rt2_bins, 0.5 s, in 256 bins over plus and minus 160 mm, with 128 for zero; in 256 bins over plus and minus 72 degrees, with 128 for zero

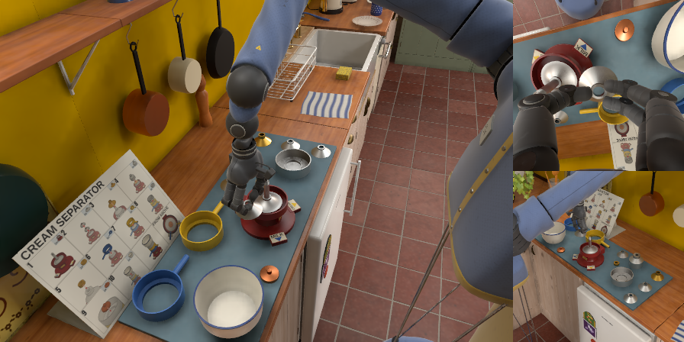R 668 8 1089, 1 0 -100, 34 94 0, 16, tips 0 -21 159, 15 17 160, -15 18 160. Base. Camera 383 686 1819, 27 -72 -64, -95 -31 -5

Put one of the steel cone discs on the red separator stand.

0 112 62 170 128 128 128 253 128 128 128 128 128 128 128 127 128 128 128 128
